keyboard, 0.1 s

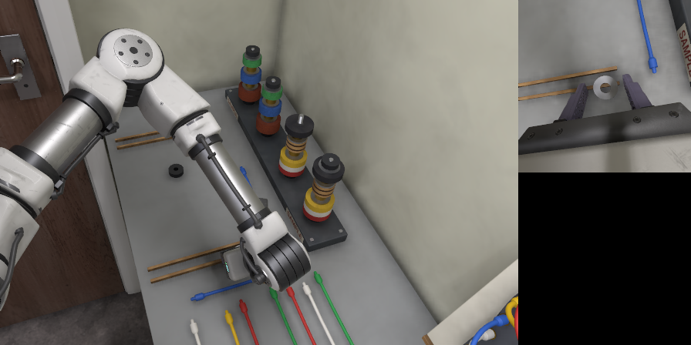R 24 733 454, -24 80 55, 92 -1 40, 58. Base. Camera 1555, 6 74 67, 100 -8 0

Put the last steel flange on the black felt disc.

> x30
